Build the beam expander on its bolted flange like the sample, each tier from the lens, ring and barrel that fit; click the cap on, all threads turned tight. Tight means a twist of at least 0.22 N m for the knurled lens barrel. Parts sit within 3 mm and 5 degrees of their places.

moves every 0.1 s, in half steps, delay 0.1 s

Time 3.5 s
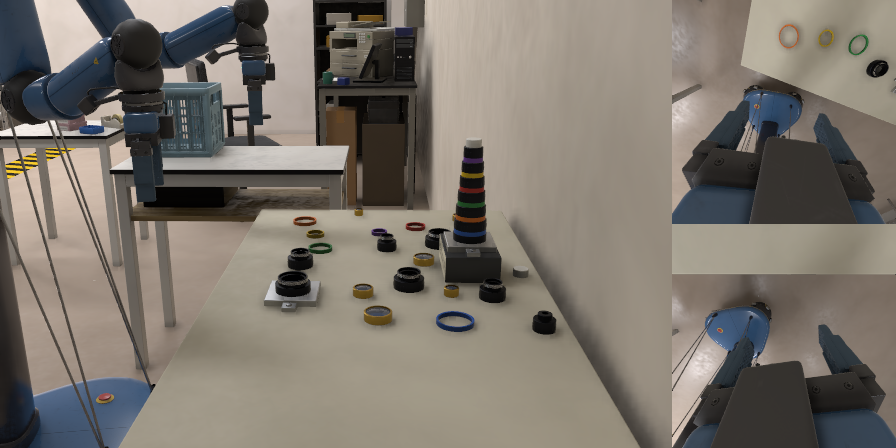C517 R421571524500600500513500401094e359536567 L452559636500600500512500401094e380522664

hold
B501498500
B504494499
B508488497
R503502497 B512481495
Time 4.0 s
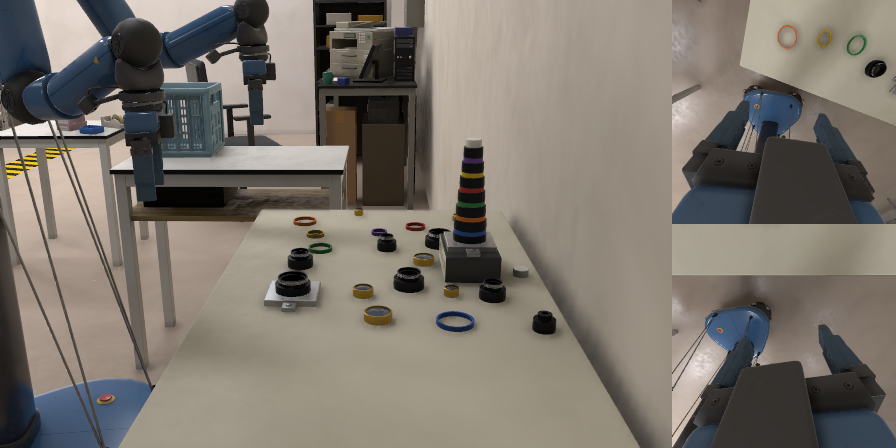C517 R422570522500600500512500401094e361536565 L454559633500600500512500401094e383522662

B516475494
B519470493
B522465492
B526460491
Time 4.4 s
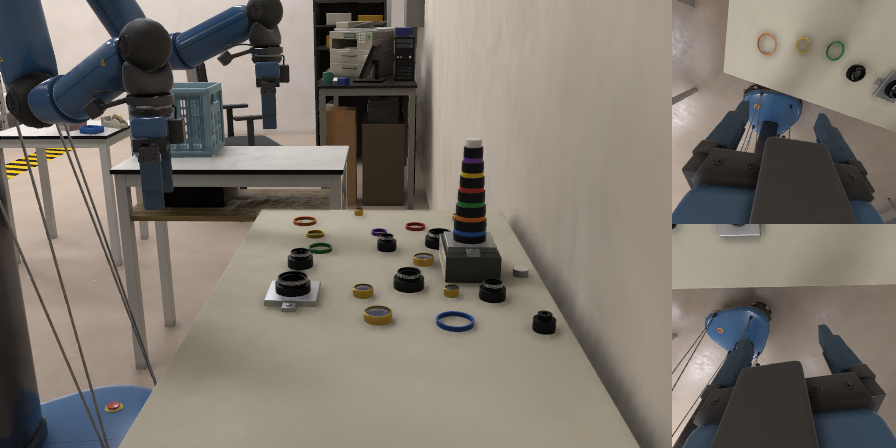C517 R430570507500600500510500400094e369536552 L464559618500600500510500400094e393522648

B528456490
B530453489
B532449489
B534446488
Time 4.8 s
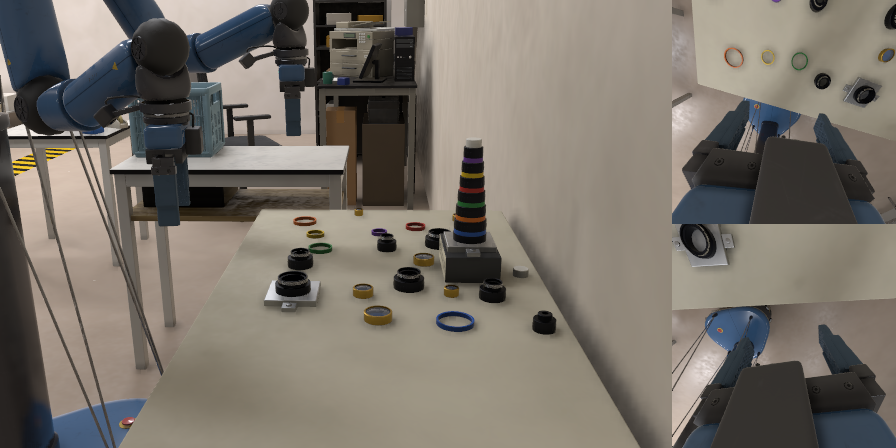C517 R442570484500600500507500400094e382536531 L479559594500600500506500400094e410522626

B535444487
B536444487
B536443487
B536443487
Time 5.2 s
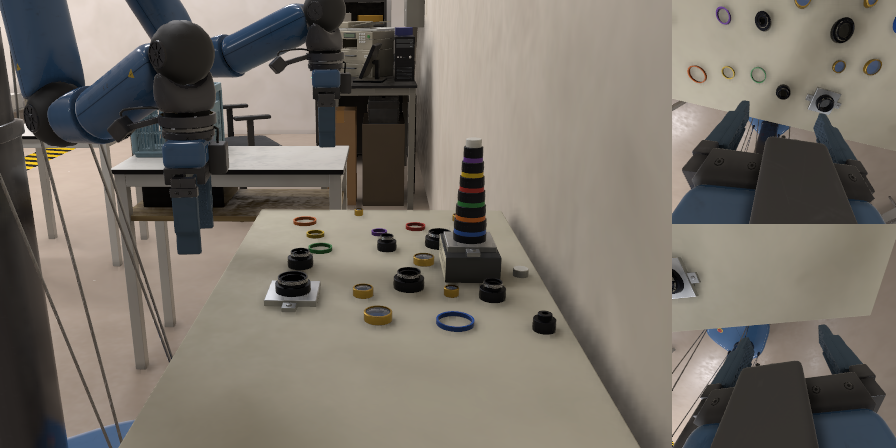C517 R455571456500600500503500400094e397536505 L497559564500600500502500400094e428522599

B536444487
B535445488
B533447488
B531450488
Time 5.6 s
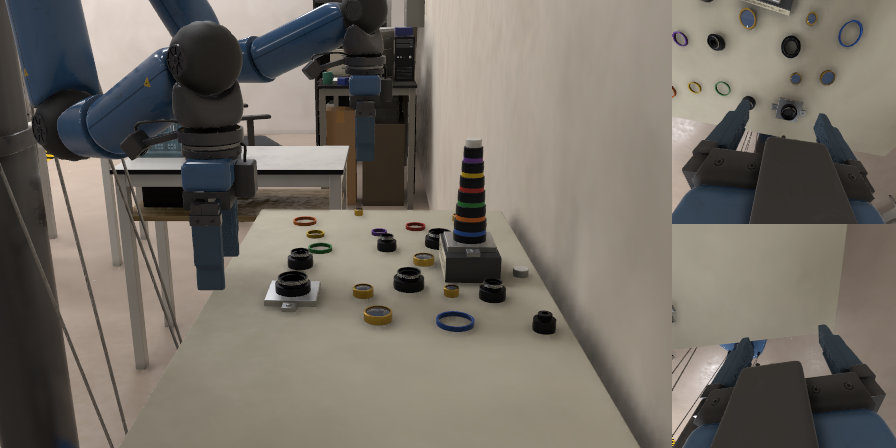C517 R467571428500600500499500400094e411536480 L513559534500600500498500400094e445522572

B530454489
B527458491
B524462491
B521467492
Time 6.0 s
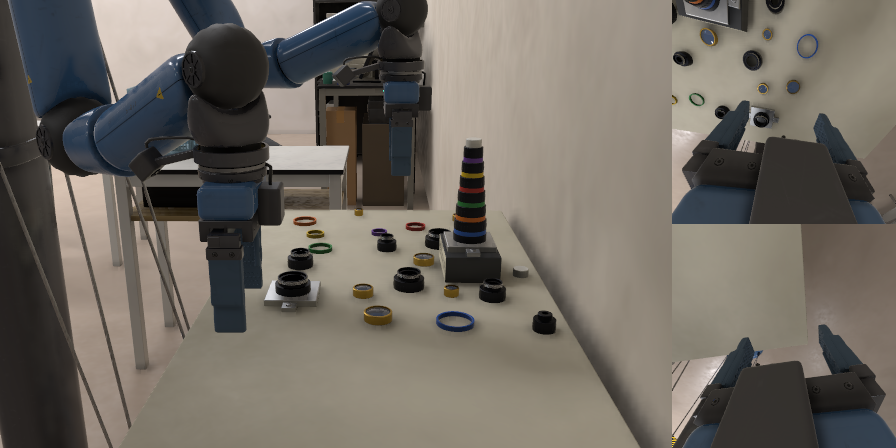C517 R475571406500600500496500400094e420536459 L524559510500600500495500400094e458522551

B518472494
B515478495
B511484496
B506490498
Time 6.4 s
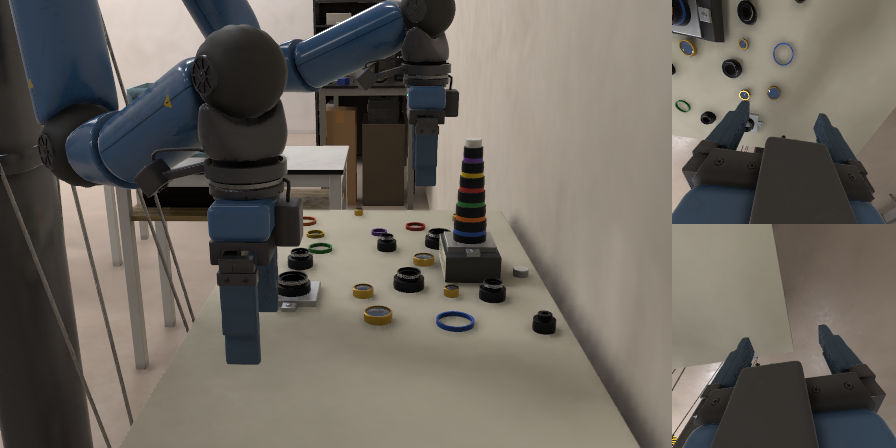C517 R479571393500600500494500400094e426536448 L530559497500600500494500400094e465522539

B502495499
hold
hold
hold
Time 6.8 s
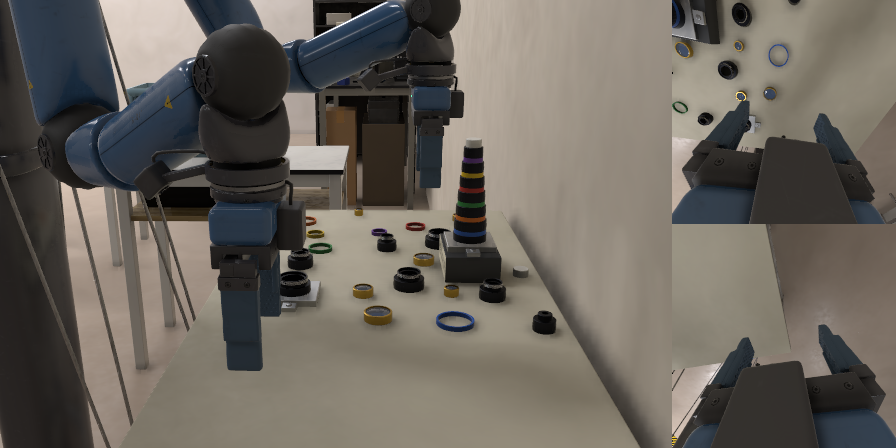C517 R479570393500600500494500400094e426536447 L530559497500600500494500400094e465522538

hold
hold
hold
hold
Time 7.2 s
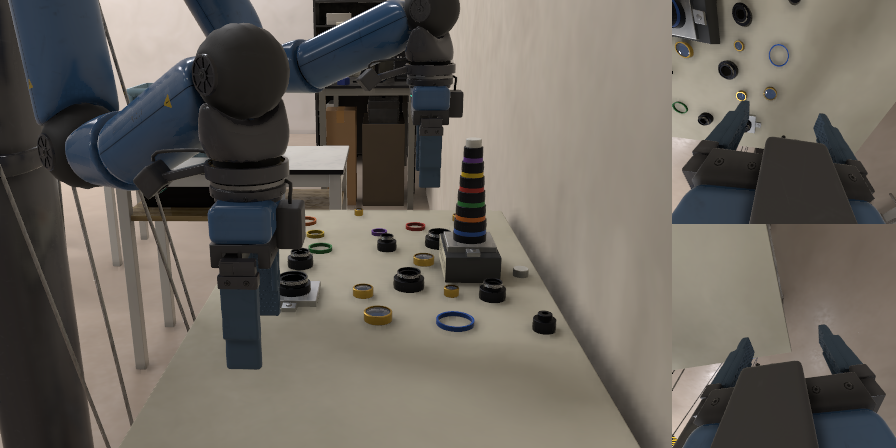C517 R479571392500600500494500400094e426536447 L530559496500600500493500400094e465522538

hold
R505488512498508493500 L493502504500490500500
R515478521495516486500 L485510509500480500500
R519476523496520484500 L478532513500470500500
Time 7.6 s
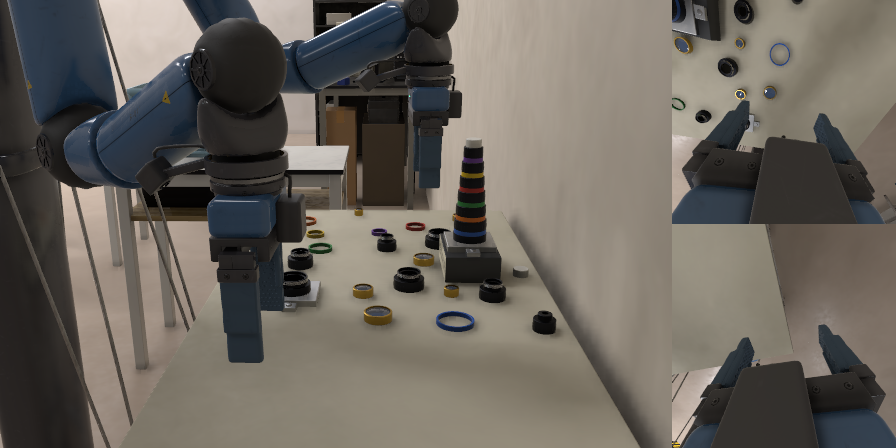C517 R481568395505600498488499401094e424537449 L529560497500600500501500400094e464523539

R517474523496520484500 L471554517500460500466
R517474523496518484500 L464564519500456500500
R517476523496518484500 L464564519500458500500
R517476521494518484500 L466566518500458500500
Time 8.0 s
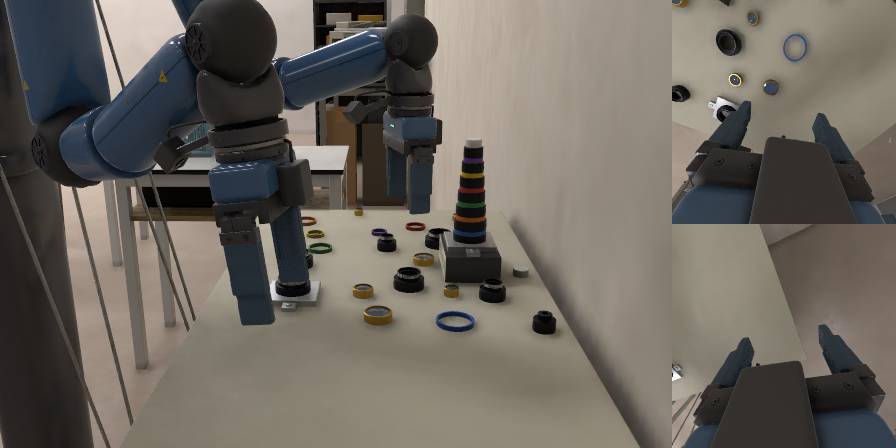C517 R485563400516598493473497404094e421537452 L522574501500600500533500405075e455528544

R517476521494518484500 L466566518500458500500
R517474521496520484500 L468566519500462500500
R517474523496520484500 L471564517500470500500
R516476519496518484500 L479552511500482500500
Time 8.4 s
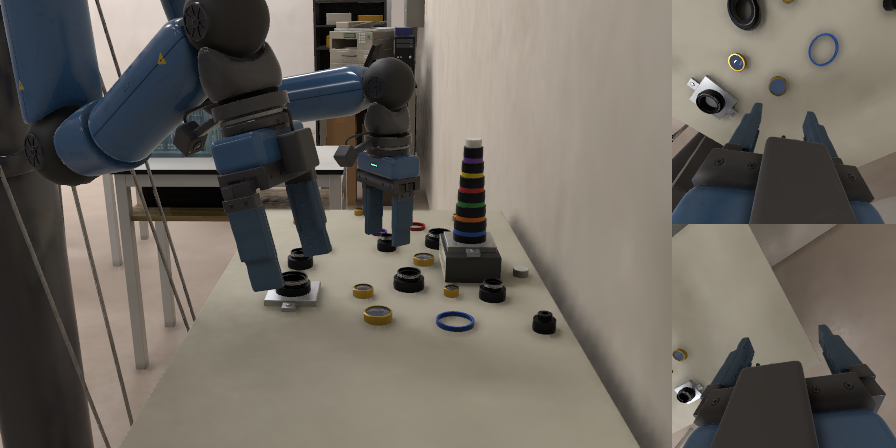C517 R489557405526595485458497409094e417538456 L515588505500600500558501419060e448532549

R514480516496518484500 L486536507499492498500
R512486509496518484500 L495518503
R505492503496518484500 L498504501500500500500
hold
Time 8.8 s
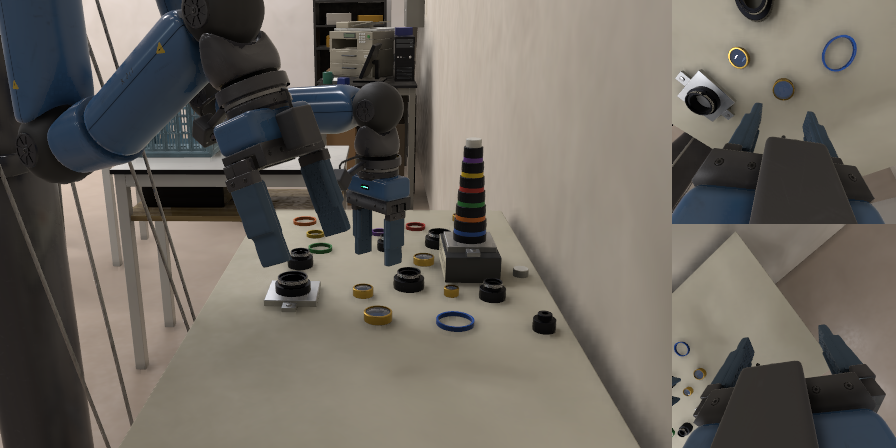C517 R491554407534591478445500416094e413538459 L513594506500600500561500421060e446533550

R500498500499502498500
hold
hold
R500502500 L500502500
R500510500e499510502 L500510500e502510499
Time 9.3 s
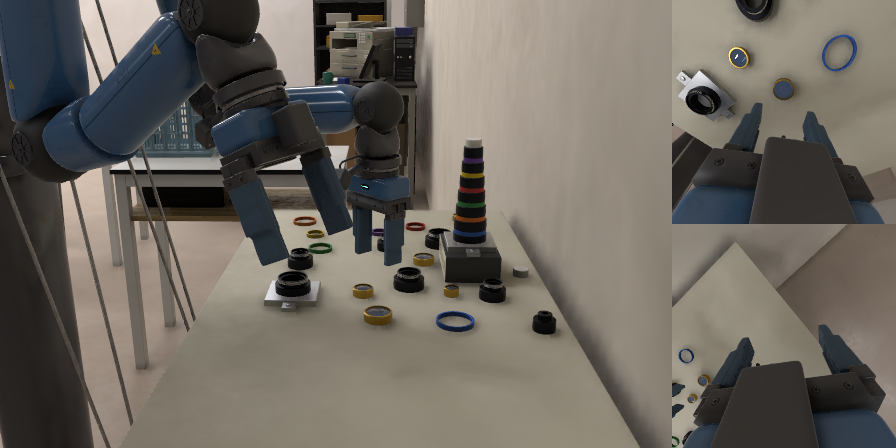C517 R491554407535591477445500417094e412538460 L513594506500600500561500421060e446533550

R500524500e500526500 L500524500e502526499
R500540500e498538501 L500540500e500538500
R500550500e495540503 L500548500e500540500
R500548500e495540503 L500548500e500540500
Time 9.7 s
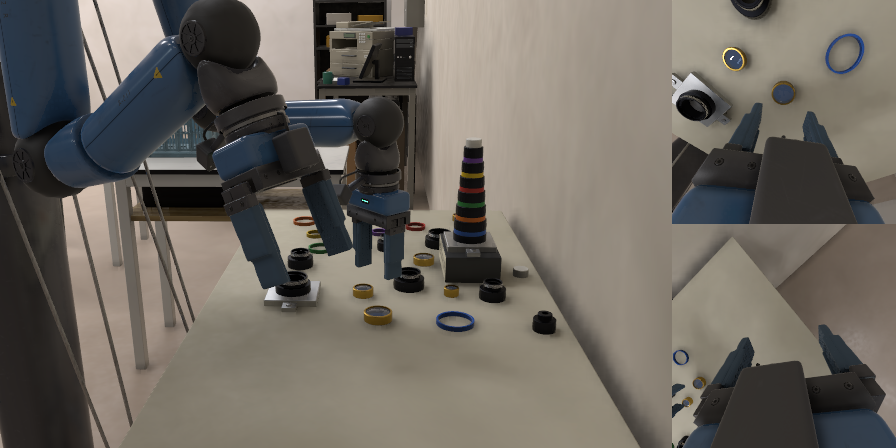C517 R491562407535591477445500417094e411545460 L513602506500600500561500421060e446540550

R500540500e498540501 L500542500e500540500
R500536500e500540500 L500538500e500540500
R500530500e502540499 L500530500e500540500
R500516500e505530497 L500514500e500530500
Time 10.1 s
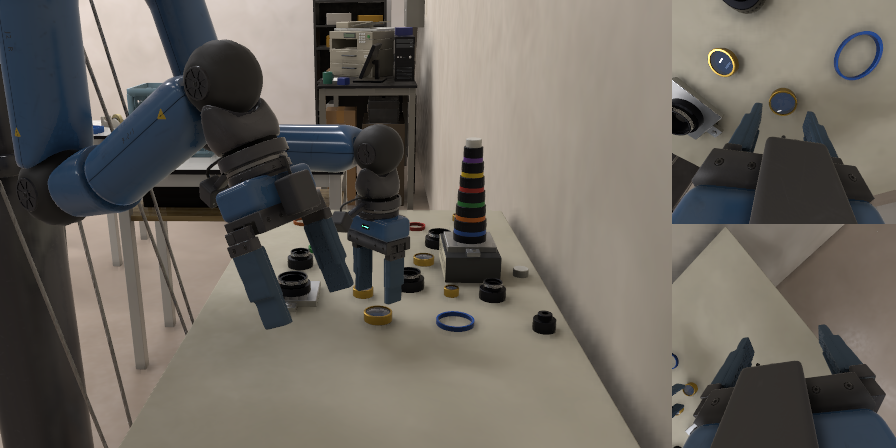C517 R491571407535591477445500417094e412554460 L513611506500600500561500421060e446549550

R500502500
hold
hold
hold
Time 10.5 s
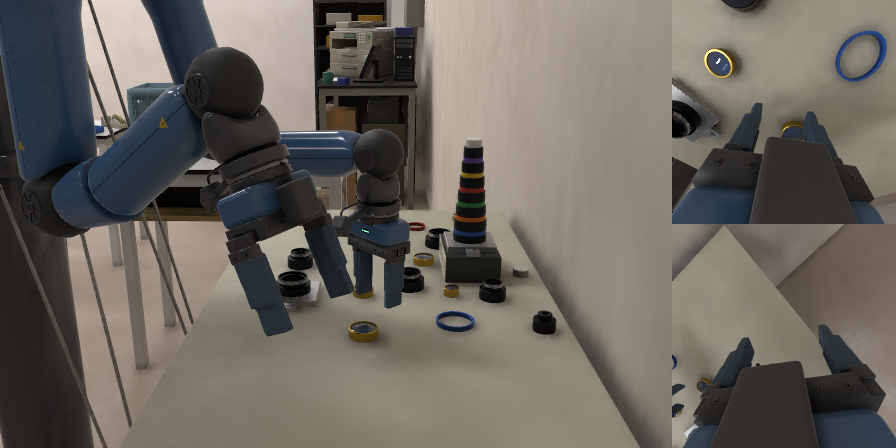C517 R491571407535591477445500417094e412555460 L513611506500600500561500421060e446551550

hold
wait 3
L497484495500504500500
L493472488500508500500
L487478470500512500500
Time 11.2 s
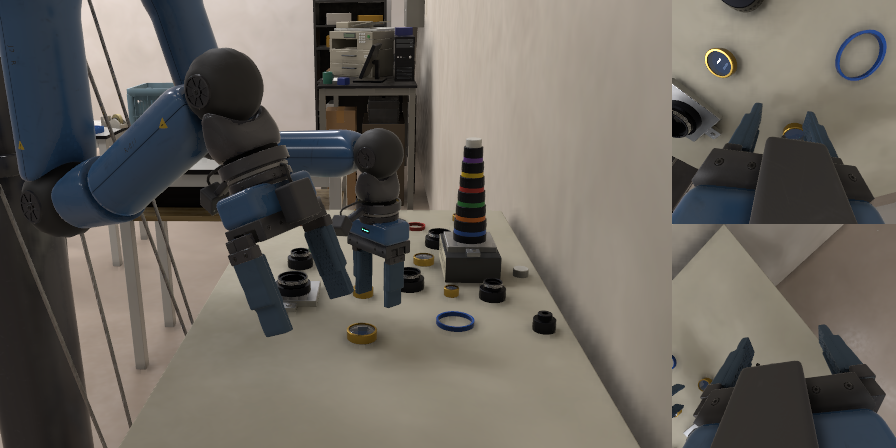C517 R491571407535591477445500417094e412555460 L513609505500600500559500419060e446551550

L481490454500514500500
L476502448500514500500
L478510449500512500500
L483516461500508500500
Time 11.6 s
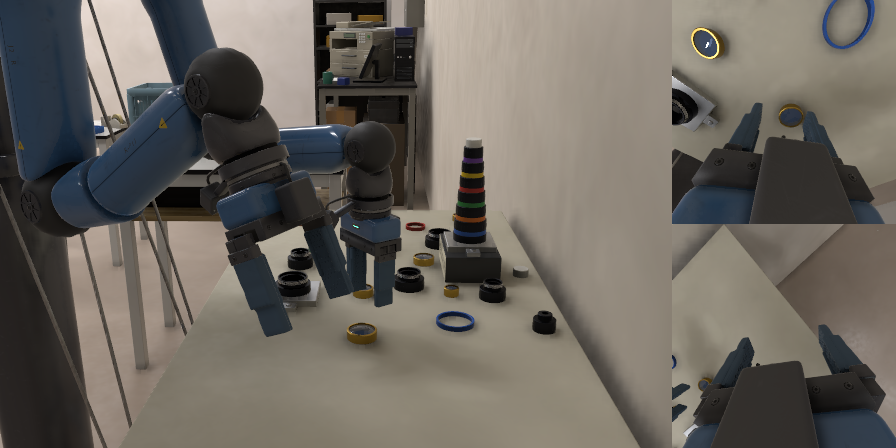C517 R491571407535591477445500417094e412555460 L508608496500600500551500414060e446550545

L490520477
L494514490
hold
hold
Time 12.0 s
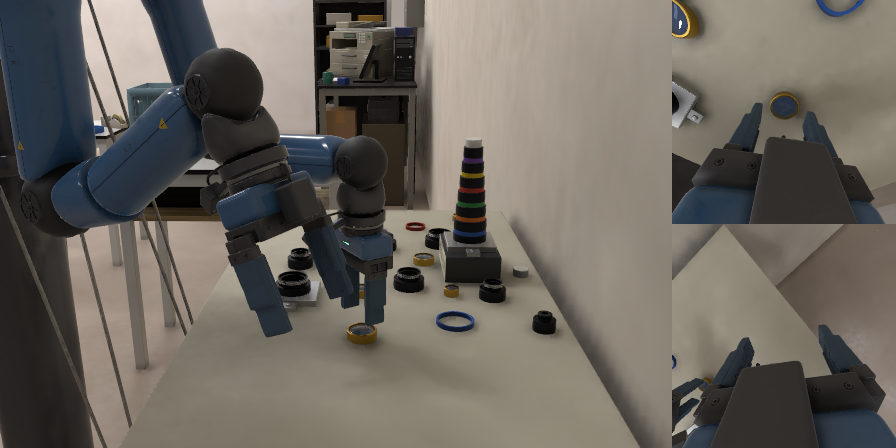C517 R491571407535591477445500417094e412555460 L506611491500600500549500413060e446549544

L500500500
hold
hold
L501512498
L501524498
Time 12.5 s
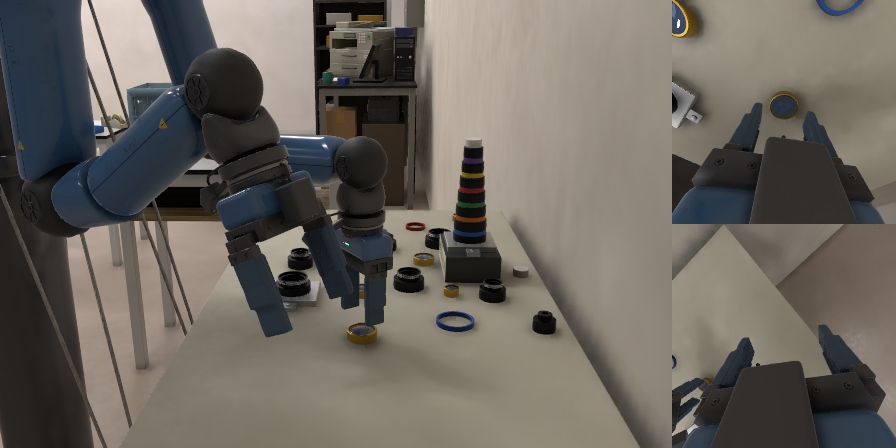C517 R491571407535591477445500417094e412555460 L506612491500600500549500413060e446549544

L500528500
L500526500
L500520500
L500512500
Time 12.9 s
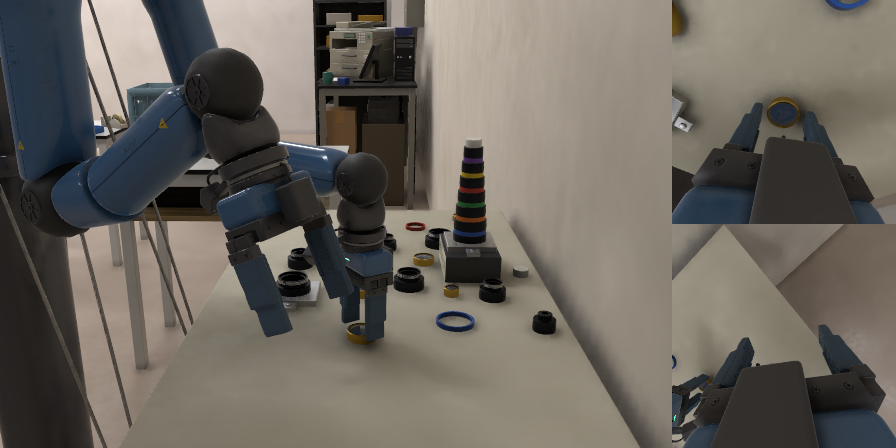C517 R491571407535591477445500417094e412555460 L506618491500600500549500413060e447549543

L500506500
hold
hold
L498500501499500502477
hold
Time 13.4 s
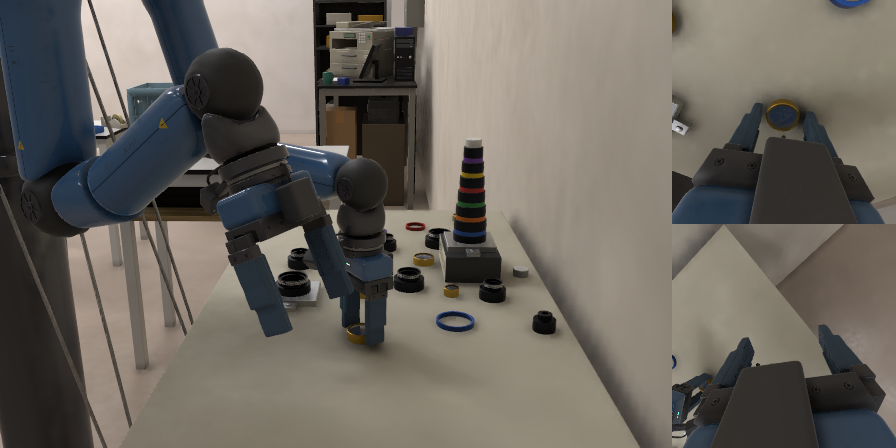C517 R491571407535591477445500417094e412555460 L506618491500600500549500413060e447549543

L500498500
hold
hold
hold
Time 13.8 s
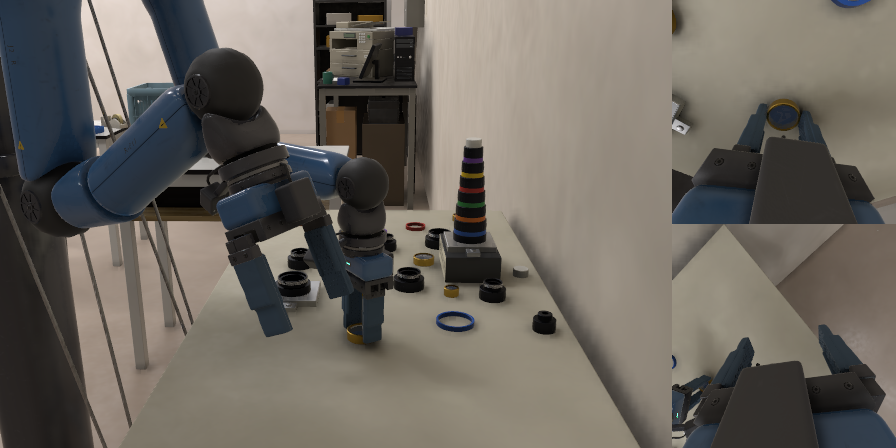C517 R491571407535591477445500417094e412555460 L506618491499600500549500413045e447549543

L500500500
hold
L500500500500500500490
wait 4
L497484505500496500500
L490470514500492500500
L477466533501488498500
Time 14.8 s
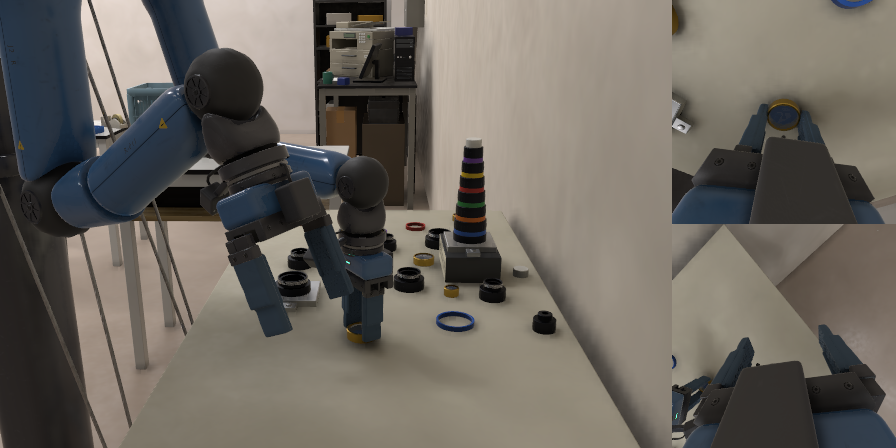C517 R491571407535591477445500417094e412555460 L506616492500600500551500414045e445550545

L462466552500484500500
L453470562500482500500
L451476568502482501500
L450480572502482501500
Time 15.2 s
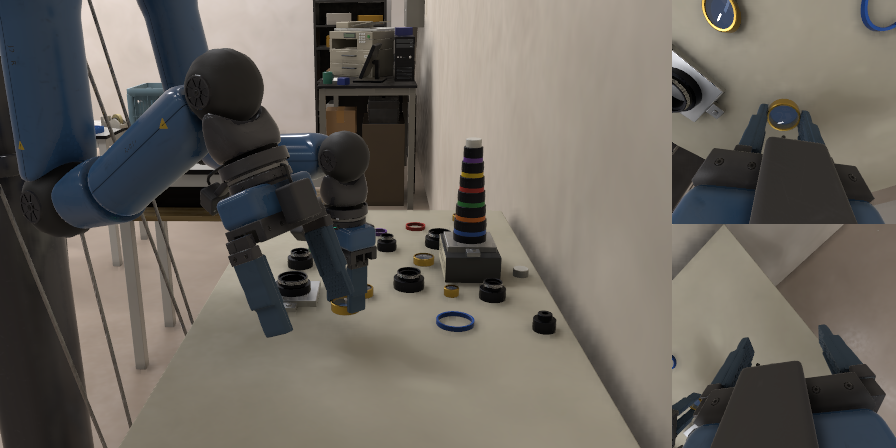C517 R491571407535591477445500417094e412555460 L497609503500600499561499420045e434554556

L451482570500480500500
L449484569500480500500
L449488569501482502500
L451494568501484502500
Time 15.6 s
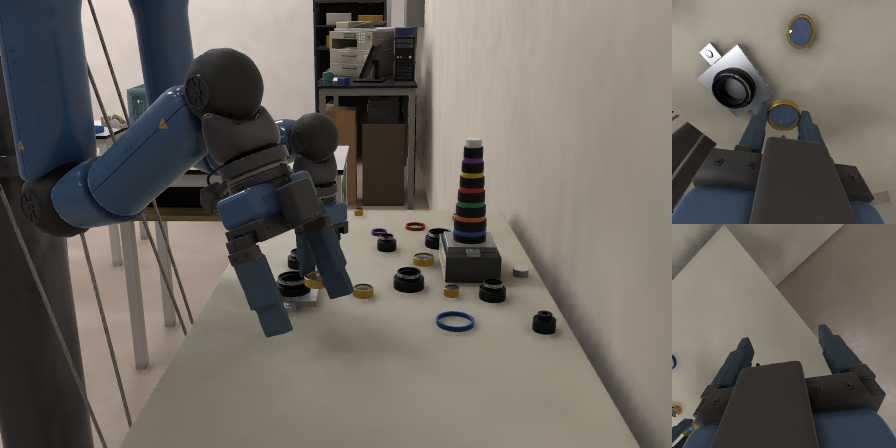C517 R491571407535591477445500417094e412555460 L486605519500600499572499430045e420555567

L457502561502488501500
L468510543502492501500
L483516525
L494512509
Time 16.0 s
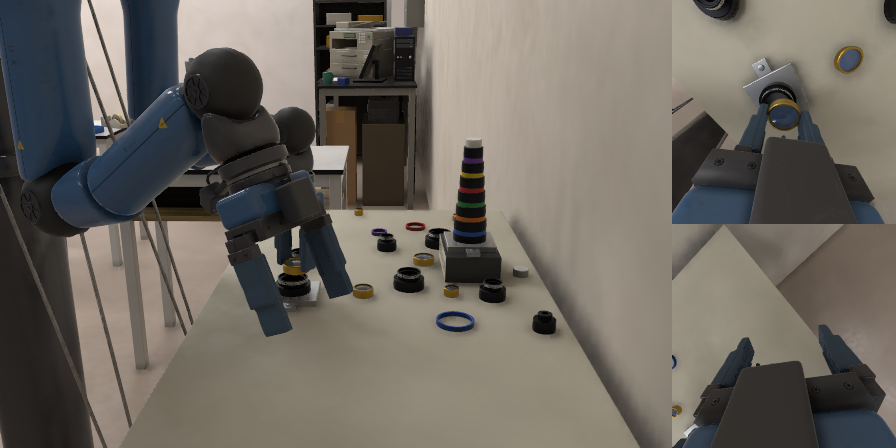C517 R491571407535591477445500417094e412555460 L478606531499600500577500436045e410554573

L498504501
hold
L499500502
hold
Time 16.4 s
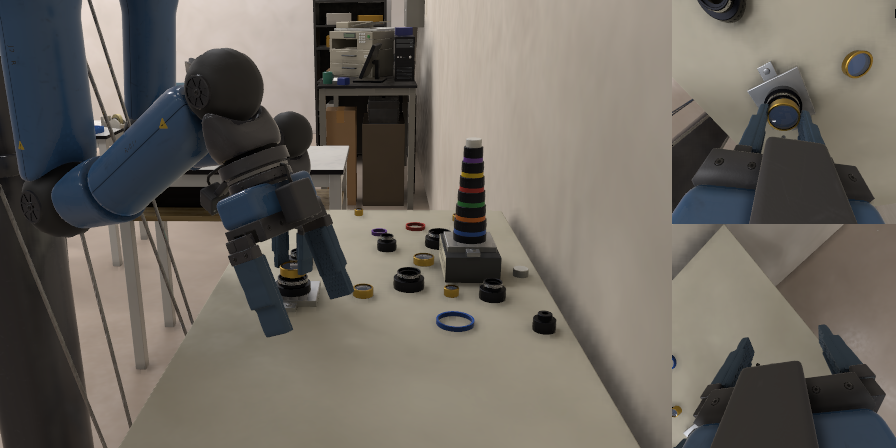C517 R491571407535591477445500417094e412555460 L478607531499600500577501436045e410554573

hold
hold
L498504499
L498508499
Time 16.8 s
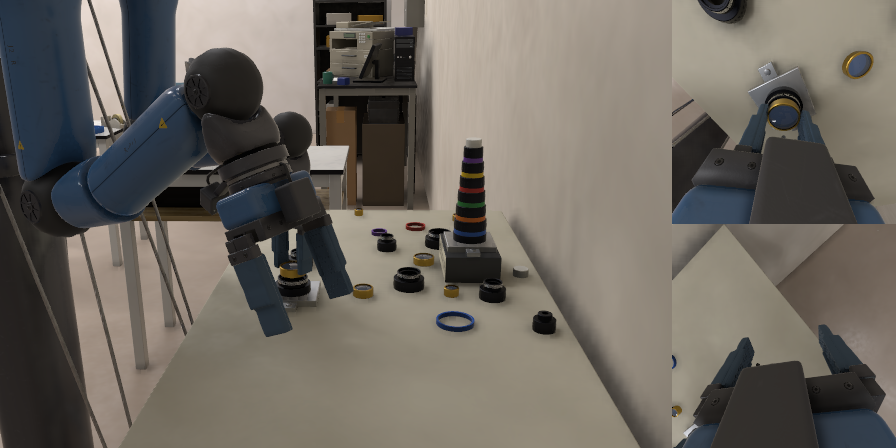C517 R491571407535591477445500417094e412555460 L478608532499600500577501436045e410554573

L498508499
L498506499
L500506500499500498500
L500506500
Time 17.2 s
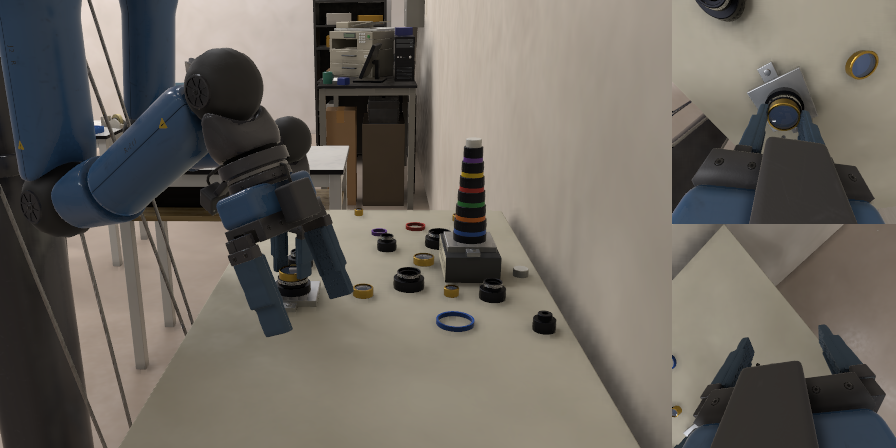C517 R491571407535591477445500417094e412555460 L477610532500600500577500436045e409554573

L500502500500500500500
hold
hold
L500502500500500500510
L500502500500500500508
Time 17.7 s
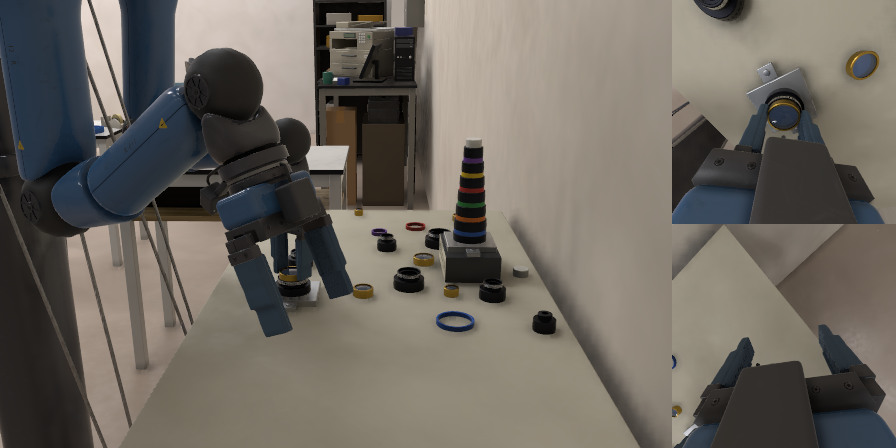C517 R491571407535591477445500417094e412555460 L477610532500600500577500436045e409554573

hold
L500500500
hold
hold
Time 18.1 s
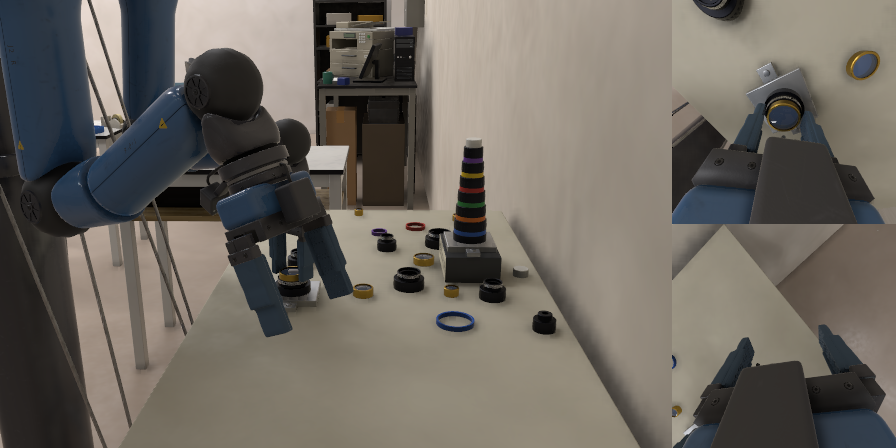C517 R491571407535591477445500417094e412555460 L477610532500600500577500436053e409554573

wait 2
L504484499500496500521
L512470495500494500500
L537472485500490500500
L560484474500488500500
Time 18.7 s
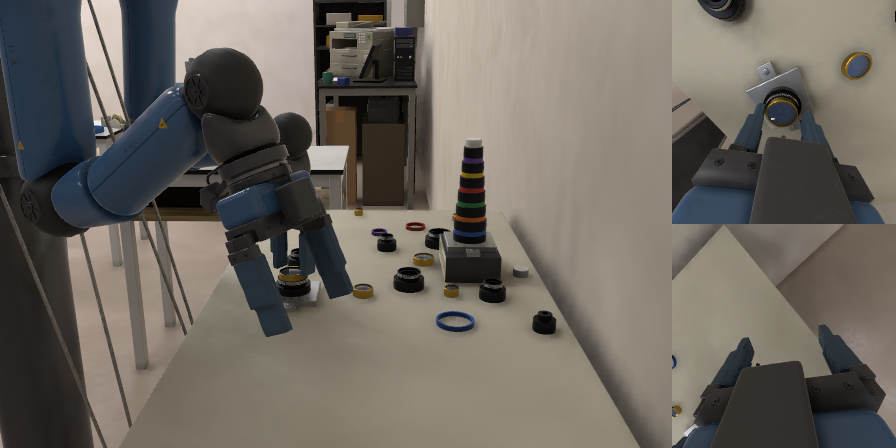C517 R491571407535591477445500417094e412555460 L479606531500600500579500439055e413555571

L577494466500488500500
L584500464500488500500
L584504464500486500500
L581506465500486500500
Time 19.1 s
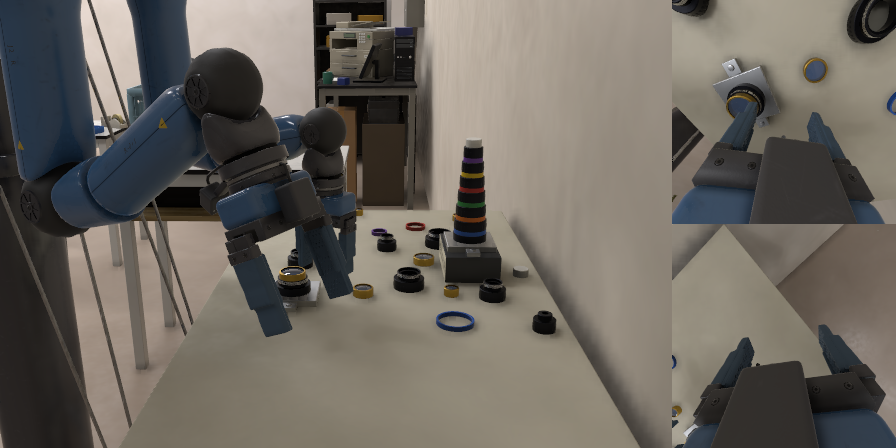C517 R491571407535591477445500417094e412555460 L497605523500600500585500447074e430555561

L581506465500486500500
L582504464501486498500
L582504464501488498500
L584506464498488499500
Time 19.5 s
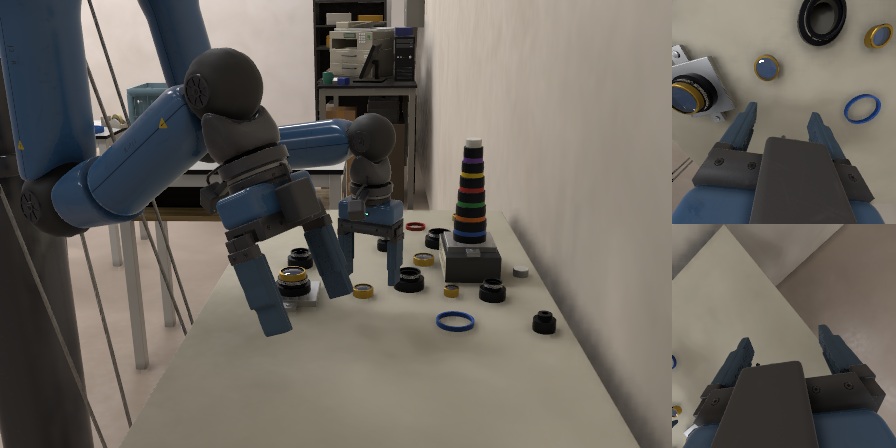C517 R491571407535591477445500417094e412555460 L515607515500600500590501457074e447551552

L584506464498486499500
L581506465501486498500
L577506468501488498500
L568508470499492498500
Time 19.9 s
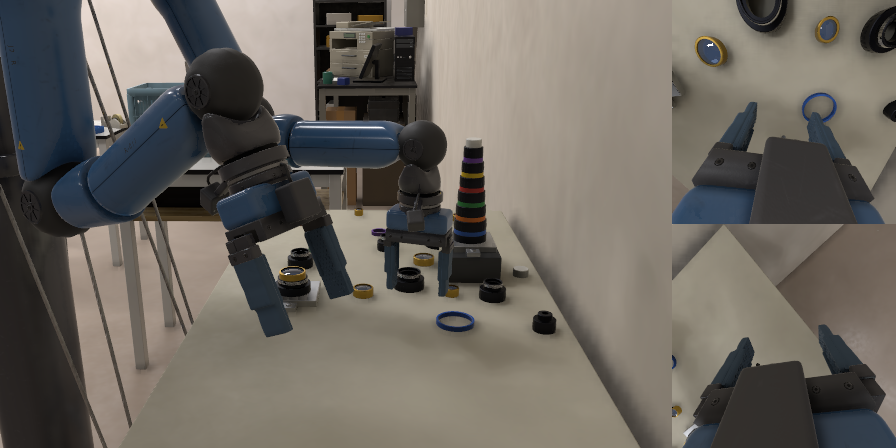C517 R491571407535591477445500417094e412555460 L533609507499600501594501466074e465541543

L551508478499496498500
L535508486
L516504494
L505500497
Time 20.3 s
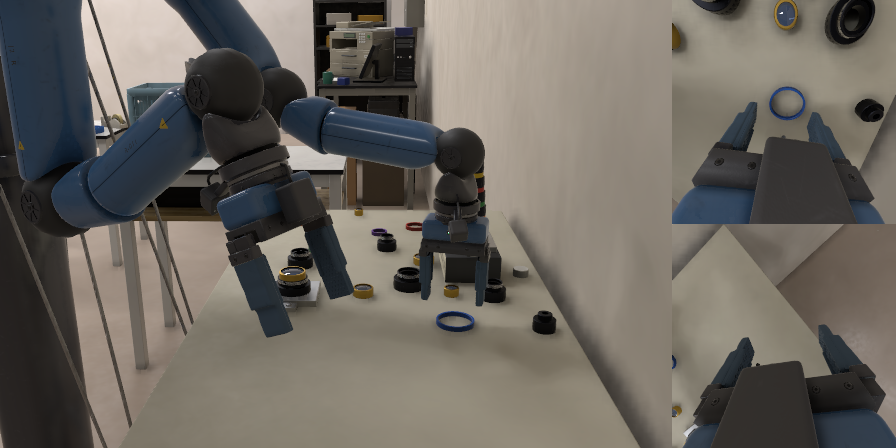C517 R492571407535591477445500417094e412555460 L543611502500600500595500469074e475533538

L500500500500498500500
hold
hold
L500514500
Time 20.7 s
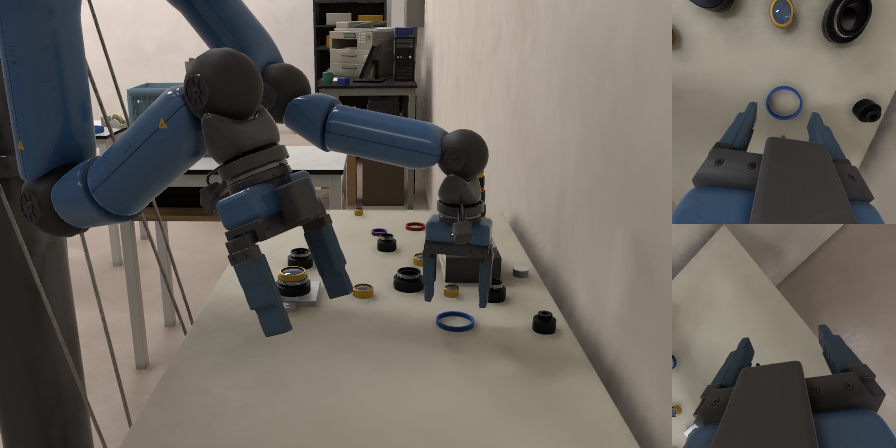C517 R491571407535591477445500417094e412555460 L544611502500600500595500470074e475533538

L500528500
L499532502
L499530502
L500522500
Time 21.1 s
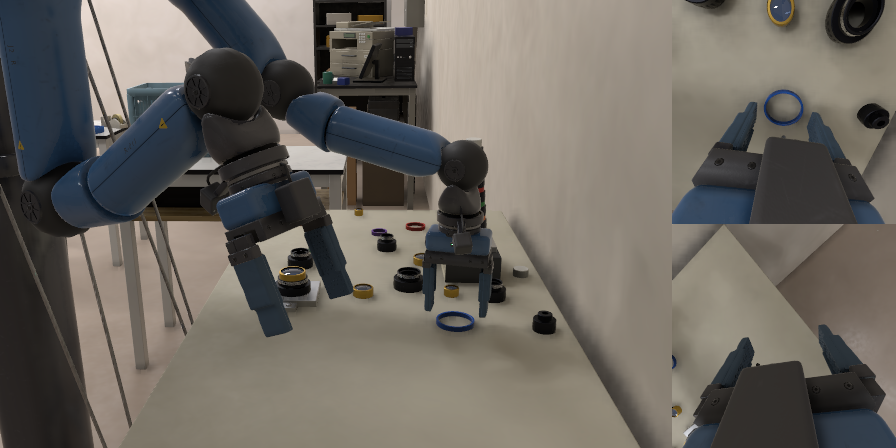C517 R491571407535591477445500417094e412555460 L543617502500600500595500470074e477530537

L500514500
hold
hold
L500498500500500500477
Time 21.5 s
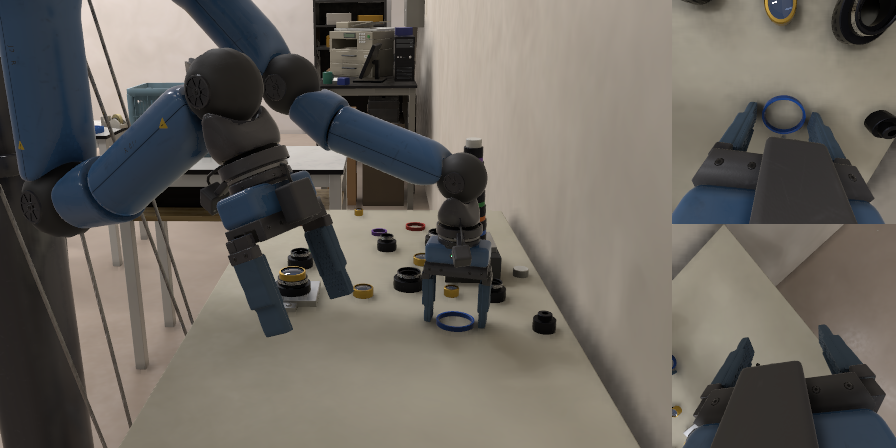C517 R491571407535591477445500417094e412555460 L544619502500600500595500470074e478529536

hold
hold
hold
hold
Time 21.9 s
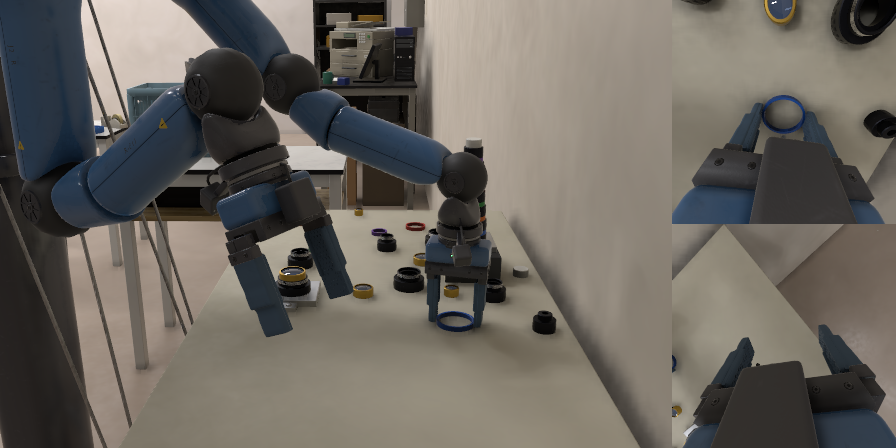C517 R491571407535591477445500417094e412555460 L544619502500600500595500470059e479529536

hold
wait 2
L493486502500498500500
L484472506500494500500
L463470515500490500500
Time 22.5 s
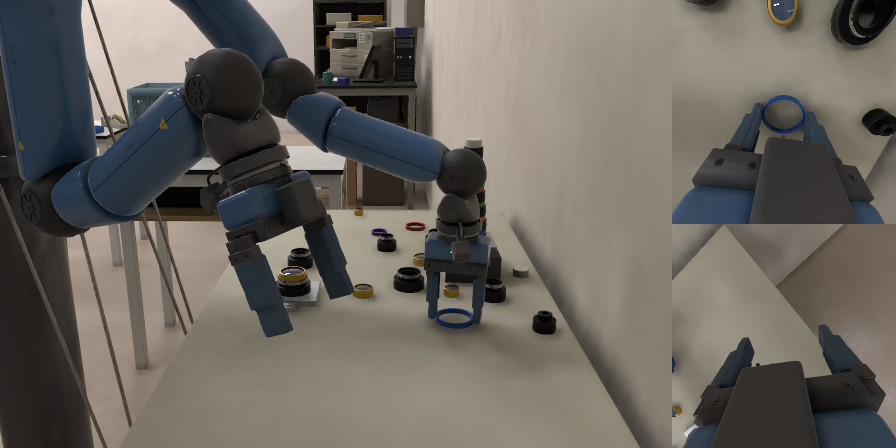C517 R492571407535591477445500417094e412555460 L542616503500600500596500472059e475533538

L440472524500488500500
L423476532500488500500
L416478536500488500500
L414482537501486502500
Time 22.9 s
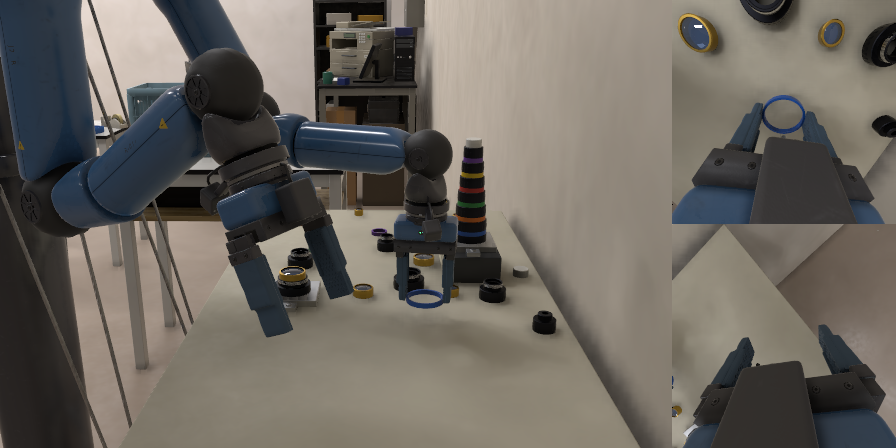C517 R491571407535591477445500417094e412555460 L527610509501600499598499481059e456547547

L414484537501486502500
L414484535501486502500
L414484535499486502500
L412486537499486502500
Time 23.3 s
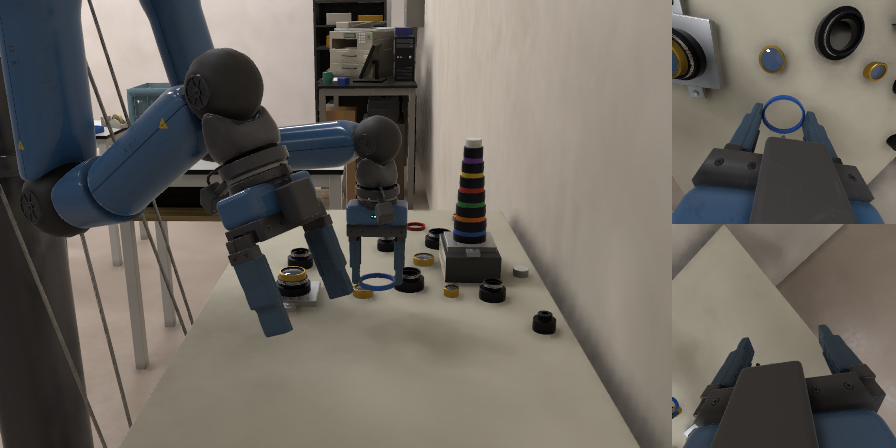C517 R491571407535591477445500417094e412555460 L509606518500600500600499491059e439553556

L412486537502488501500
L412486537502488501500
L414490537499486502500
L421496535499488502500
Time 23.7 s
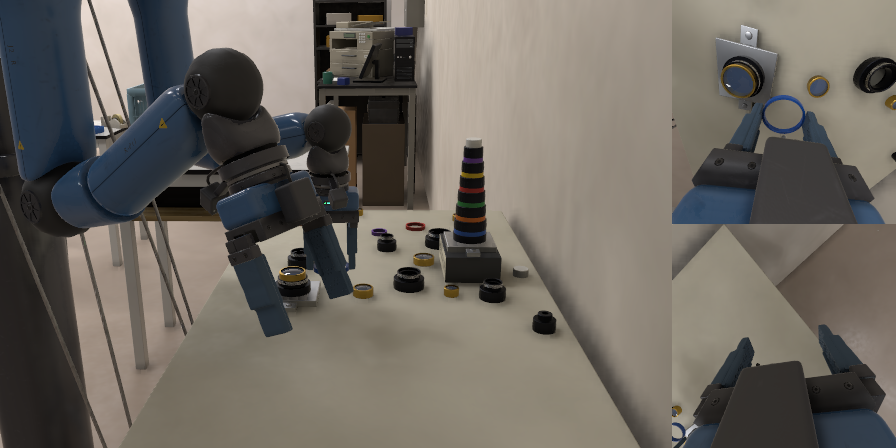C517 R491571407535591477445500417094e412555460 L490603526500600500600500501059e421555566

L428502529502490501500
L449510522502494501500
L470516513
L486514507499498502500
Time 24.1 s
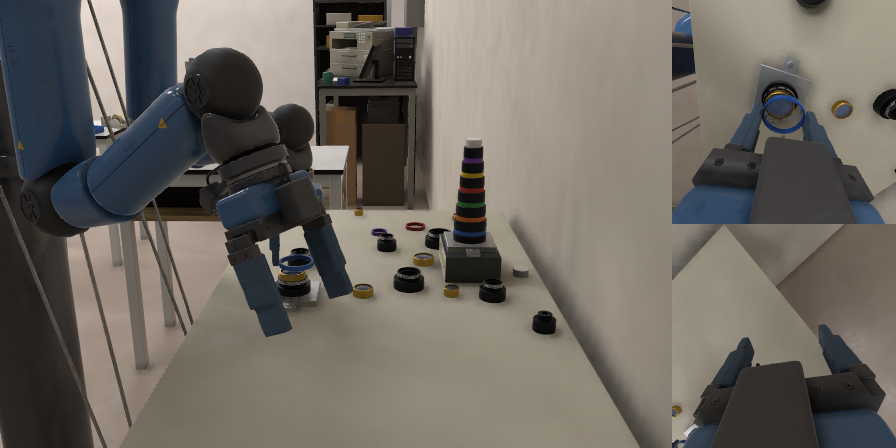C517 R491571407535591477445500417094e412555460 L478605531500600500600500506059e410554573

hold
hold
L500500500
hold
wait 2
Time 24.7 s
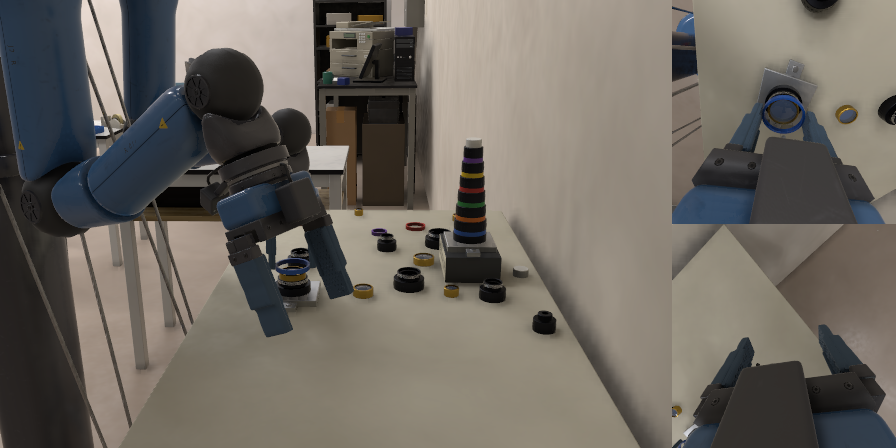C517 R491571407535591477445500417094e412555460 L477606532500600500600500507059e410554573

L498516499
L498530499
L500526500
L500516500
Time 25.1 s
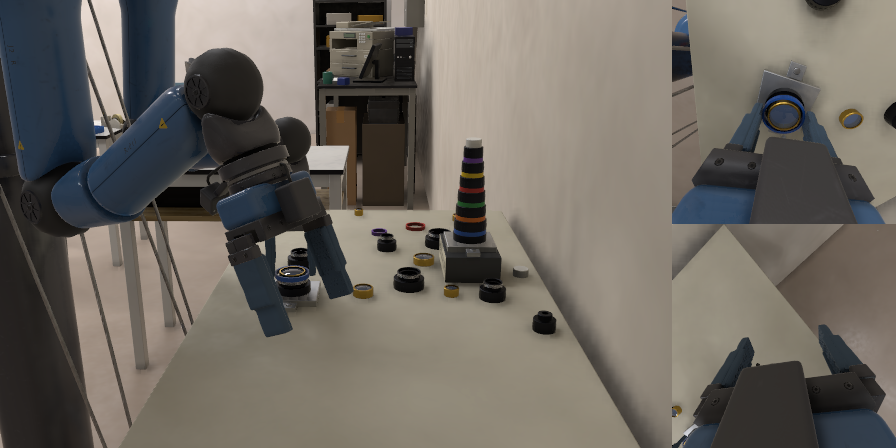C517 R491571407535591477445500417094e412555460 L477611532500600500600500507059e409554573

L500512500
L500508500
L500504500
hold
